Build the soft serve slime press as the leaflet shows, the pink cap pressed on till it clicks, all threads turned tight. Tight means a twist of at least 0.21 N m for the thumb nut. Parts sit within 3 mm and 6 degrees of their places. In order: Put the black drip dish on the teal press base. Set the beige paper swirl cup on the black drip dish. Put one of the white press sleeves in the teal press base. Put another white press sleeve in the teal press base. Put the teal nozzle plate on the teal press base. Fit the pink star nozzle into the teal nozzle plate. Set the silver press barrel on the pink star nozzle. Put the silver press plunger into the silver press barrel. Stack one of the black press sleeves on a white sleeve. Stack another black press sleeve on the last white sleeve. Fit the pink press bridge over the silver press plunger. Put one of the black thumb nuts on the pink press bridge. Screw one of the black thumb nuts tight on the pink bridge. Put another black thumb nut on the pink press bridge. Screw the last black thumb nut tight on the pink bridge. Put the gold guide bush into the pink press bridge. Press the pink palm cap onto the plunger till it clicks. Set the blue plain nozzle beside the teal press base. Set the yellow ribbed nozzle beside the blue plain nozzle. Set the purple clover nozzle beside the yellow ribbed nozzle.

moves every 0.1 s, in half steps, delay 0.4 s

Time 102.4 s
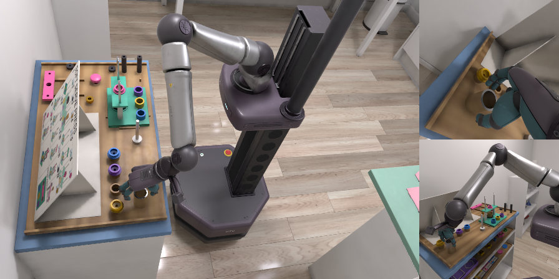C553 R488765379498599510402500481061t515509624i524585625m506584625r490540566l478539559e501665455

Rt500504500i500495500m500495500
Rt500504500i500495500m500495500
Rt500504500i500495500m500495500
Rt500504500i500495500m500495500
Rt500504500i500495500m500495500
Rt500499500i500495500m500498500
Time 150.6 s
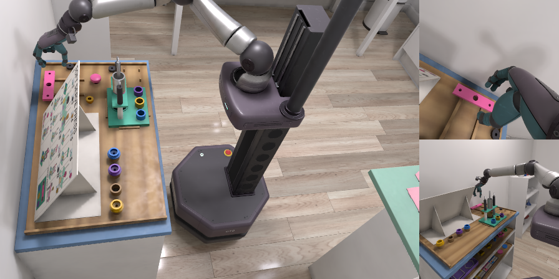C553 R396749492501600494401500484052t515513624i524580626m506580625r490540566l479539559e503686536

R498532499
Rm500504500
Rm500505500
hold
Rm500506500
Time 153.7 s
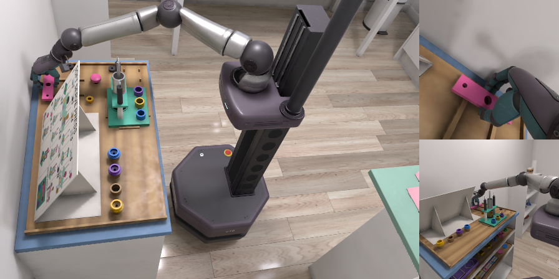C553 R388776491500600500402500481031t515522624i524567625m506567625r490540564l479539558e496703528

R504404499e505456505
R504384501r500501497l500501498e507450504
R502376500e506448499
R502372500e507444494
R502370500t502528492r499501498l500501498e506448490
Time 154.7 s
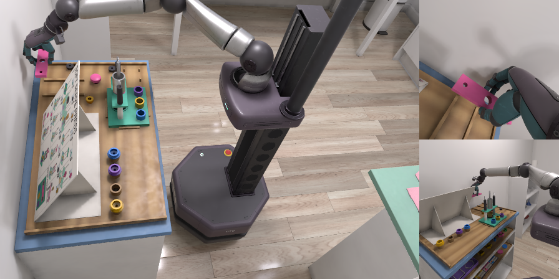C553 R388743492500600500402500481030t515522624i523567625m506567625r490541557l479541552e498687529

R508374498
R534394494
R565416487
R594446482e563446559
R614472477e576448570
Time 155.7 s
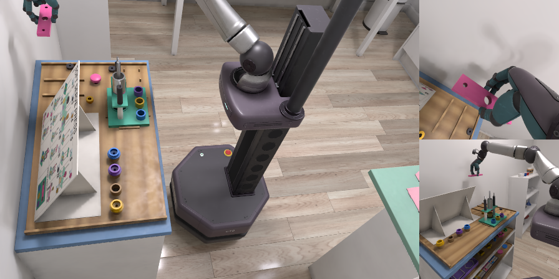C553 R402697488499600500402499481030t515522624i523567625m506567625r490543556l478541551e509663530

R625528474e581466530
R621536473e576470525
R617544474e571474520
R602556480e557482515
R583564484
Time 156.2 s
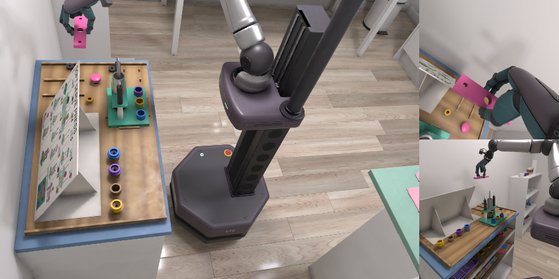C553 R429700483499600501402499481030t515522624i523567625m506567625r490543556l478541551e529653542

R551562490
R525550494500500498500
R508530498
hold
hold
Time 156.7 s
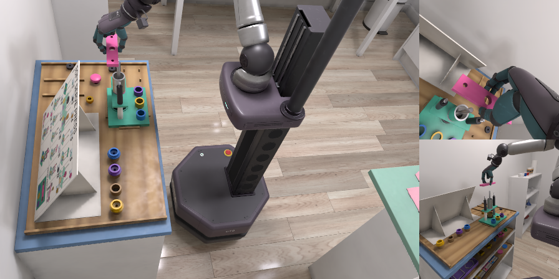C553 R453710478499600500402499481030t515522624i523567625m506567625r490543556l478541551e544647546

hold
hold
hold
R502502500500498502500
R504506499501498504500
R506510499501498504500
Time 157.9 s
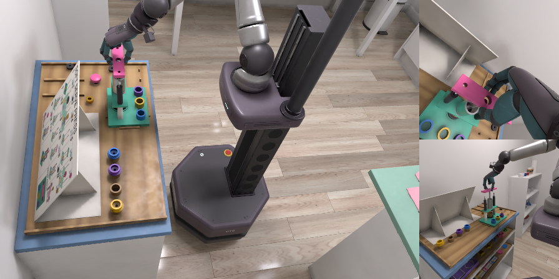C553 R456719477498600501402498479030t515522624i523567625m506567625r490543556l478541551e545647546

R502512500
R502512500
R504512499t501528492
R502512500
R502512500
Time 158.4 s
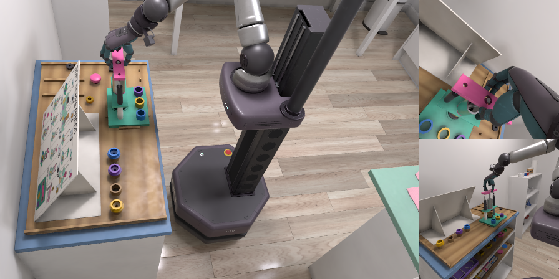C553 R456722477498600501402498479030t515522624i523567625m506567625r490543556l478541551e544648546

R502510500
R504508499
R502508501
R502508501
R502510501
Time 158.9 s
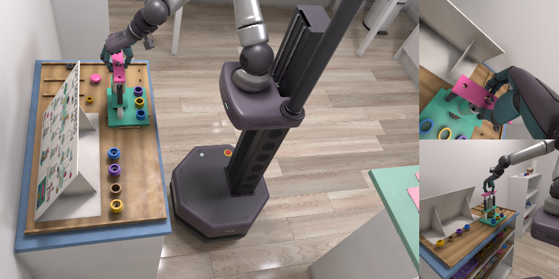C553 R456725477498600501402498479030t514522624i523567625m506567625r490543556l478541551e542648546

R502510500
R502512500
R502512500
R504514499500500500500
R504514499
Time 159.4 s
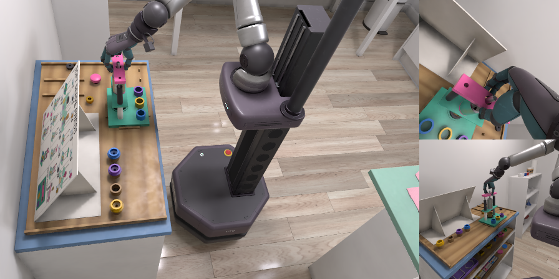C553 R456728477498600501402498479030t514522624i523567625m506567625r490543556l478541551e542648546

R504512499
R502512500
R502512500e493510506
R502512500
hold
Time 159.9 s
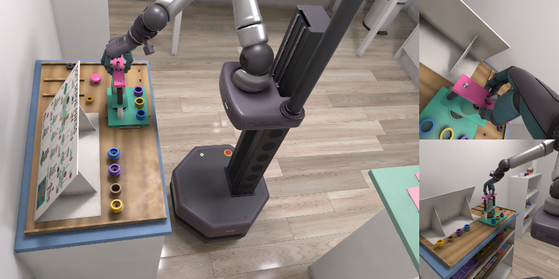C553 R456731477498600501402498479030t514522624i523567625m506568625r490543556l478541551e541649546

hold
hold
Rt502523494i499489497m500488495
Rt501509498i500496499m500495498
Rt500499500i500501500m500501500
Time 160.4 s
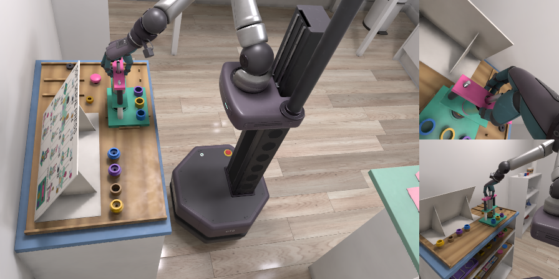C553 R456733477498600501402498479030t514522624i523567625m506567625r490543556l478541551e539650546

Rt500497500i500503500m500503500
Rt499496500i500505500m500505500
Rt500494500i500508500m500509500r500499502l501498502
Rt500497500i500506500m500507500r500498506l501498505
Rt501499500m500503500r500498504l500499504
Rt501501500r500498507l500499503
Rl500500502
R504496499t500501500r500499505
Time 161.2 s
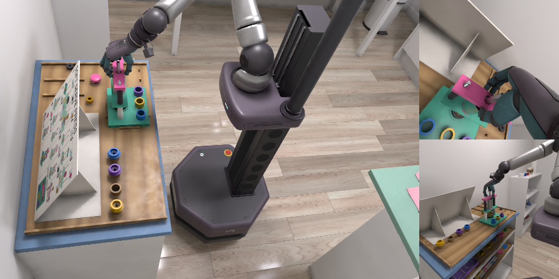C553 R456733477498600501402498479041t514517624i524573626m506573625r490543556l478541551e539650546

R504476499r500500502l500500502
R502452500
R502432501l500500502
R502426501e527488502
R502444500
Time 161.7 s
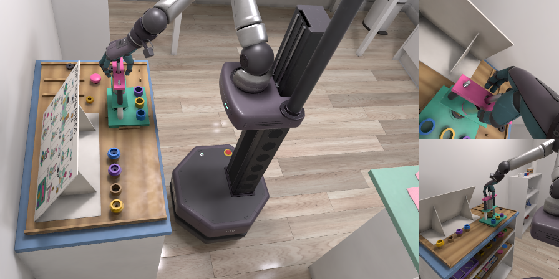C553 R456733477498600501402498479045t515517624i524577626m506576625r490540565l478539557e539650546

Rl501500501
hold
R502498500
hold
hold
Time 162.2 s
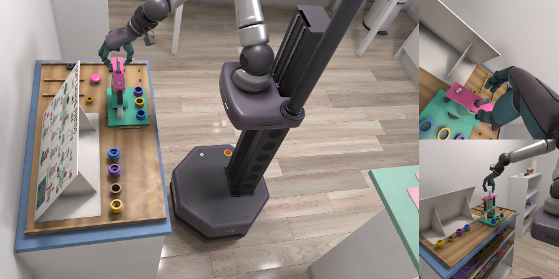C553 R456721477498600501402498479044t515517624i524577626m506576625r490540566l478539559e544647546

Rt500498501i500504501m500497499
Rt500489502i498513502m499483489
Rt500479501i494522500m499470470
Rt500475498i494524497m500472460
Rt500481496i494516496m501486465
Rt500490497m501498481
Rt500496499m501498492
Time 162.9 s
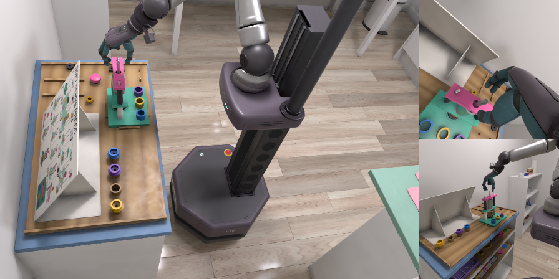C553 R456720477498600501402498479048t515514625i523582627m506571623r490540566l479539559e545647546

Rm500499495
Rm500499496
hold
hold
R496490519500496500500t500512502i499481502
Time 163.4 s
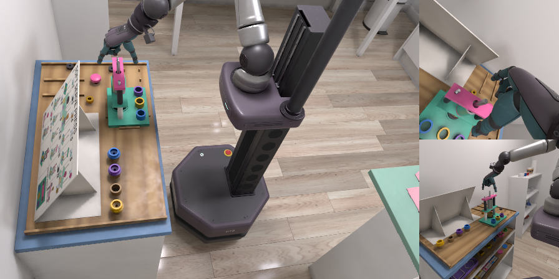C553 R456720477498600501402498479072t515488623i516605624m506544578r490540566l479539559e545647546

R489486542500492500500
R479498575500488500500t500513501i500484501e518550551
R474522597500484498500t500510500i500489500e517572564
R469546610500480498500t500509499i500490500e514590569
R469560612500480498500t500510500i500495500e513596563
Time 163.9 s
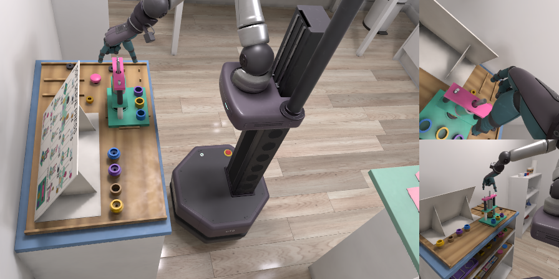C553 R456719479498600501402498478061t515494624i515595625m506543574r490540566l479539559e545647547

R470570606500478500500t500511500i500496500e509600555
R471578602500480500500t500503500i500495500e505598546
R473588593500480500500t500510499i501485498m500500497r500500498l500500498e502604541
R476596588500480500500t500503500i500499500m500500499r500500501l500499500
R479604577500478500500t501509499i501494499r500500499l500500499
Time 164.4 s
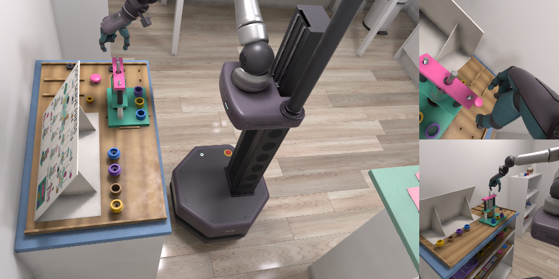C553 R449726501499600501406499465037t515510625i515579625m506543574r490540566l479539559e548663559

R483610566500478500500t500499500i500507501m500500502r500500501l500500501e487598515
R487612548502480500500e486596510
R491610533502482500500
R496594517502486500500
R500570508
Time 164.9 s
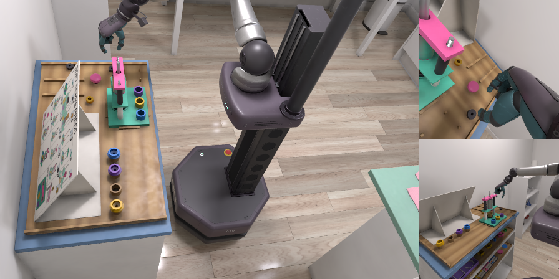C553 R443748521499600500413499451022t515520624i516571625m506543573r490540565l479539559e548686568

R500540502500496500500
hold
hold
hold
hold
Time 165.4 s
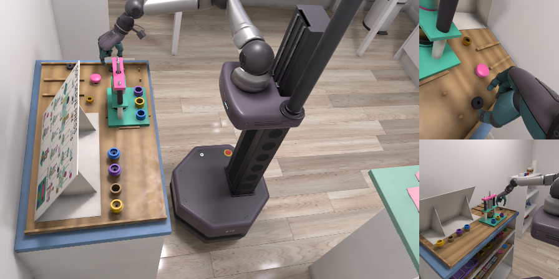C553 R441769527500600500419500441028t515517624i515576626m506543574r490540566l479539559e546703569

hold
R503496497
hold
hold
R501496498
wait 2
R502498500
R504506499
R504522499e504516501
R506534499e502526500
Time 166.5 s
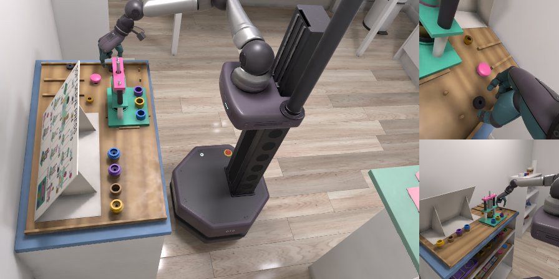C553 R441770526500600500419500441028t515517624i515576626m506543574r490540566l479539559e546704569

R504538499
R504530499
R502518500
hold
hold
hold
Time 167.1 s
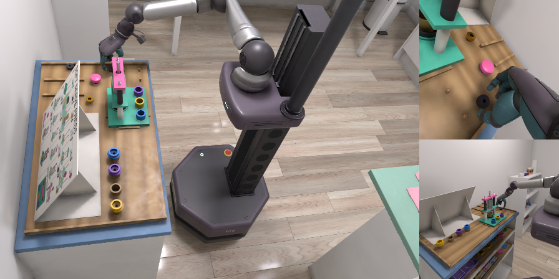C553 R442775527500600500419500441028t515517624i515576626m506543574r490540566l479539559e546707569

R503498497t500506500i499495500
hold
Ri500494500
Rt500504500i500494500
Rt500503500i500494500
Rt500503500i500494500
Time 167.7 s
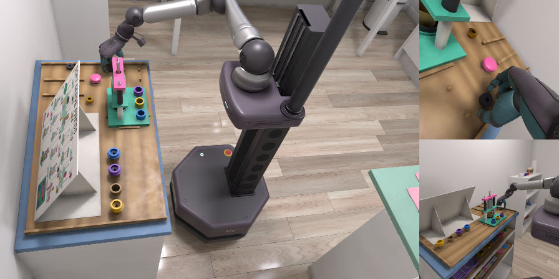C553 R442777527500600500419500441024t515520624i515574626m506543574r490540566l479539559e545709569

Rt500504500i500494500
Rt500501500i500497499
Rt500507499i501492498m500500499r500500499l500500499
Rt501514496i502486495m500500497r500500497l501500497
Rt502518495i503483495
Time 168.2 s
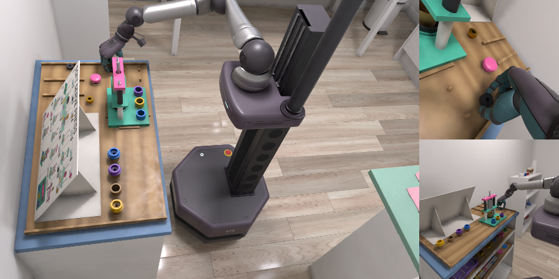C553 R442777527500600500419500441016t515524624i515567626m506543574r490540566l479539559e546709569

Rt501517495m500500497r500500497
R501490498t501518495i503483495m500500497r500500497l501500498
R501472498m500500497l500500498
R503446495i502482494m500500497r500500497l500500498
R504418493m500500497r500500497l500500498
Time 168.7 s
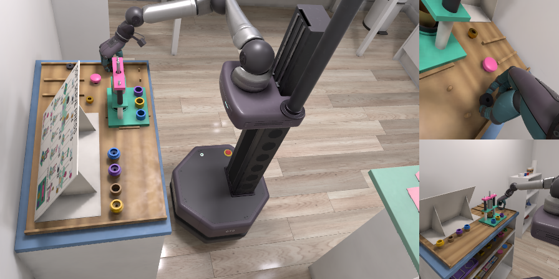C553 R442777527500600500419500441013t515526624i516564625m506544572r490540563l479539557e546709569

R508396484500498500500e509446502
R511382471500496500500m500500497r500501498l500501498e508444500
R514380457e505440497
R518380446500496500500m500500497r499501498e500432492
R519388434e497432488
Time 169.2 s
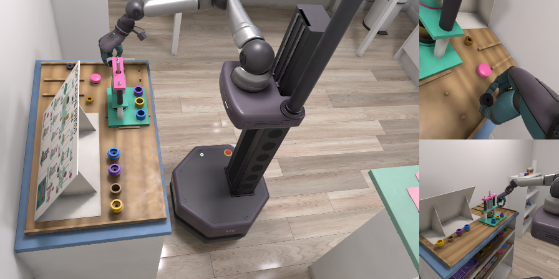C553 R442767526500600500419500441013t515526624i515565625m506544567r491540559l479539554e546703569

R523392425500496500500m500501498r499501499l500501499e494432485
R525398416e491432481
R528406411500496500500e491434480
R528414403r500502499l500501499e486438477
R531420398500496500500e481440472
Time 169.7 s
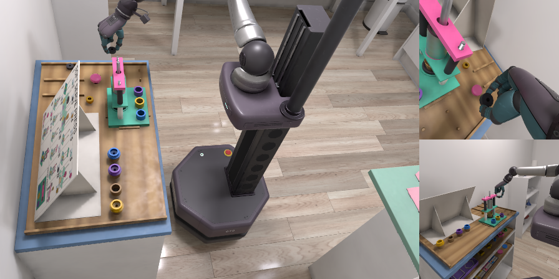C553 R445741515500600500421500439013t515526624i515565625m507544563r490541557l479540552e547689568

R532428394e480440468
R533436389500496500500e477440464
R536450382e472444461
R537466378500496500500
R535496387
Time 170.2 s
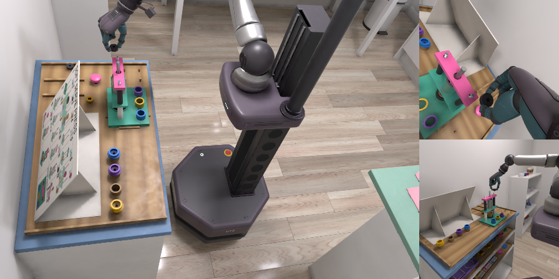C553 R451721495500600500423500437013t515526624i515565625m507545563r490543556l478542551e544675563

R529530407500496500500
R520554436e470492478
R512558466
R505544488
R504522499498500500500
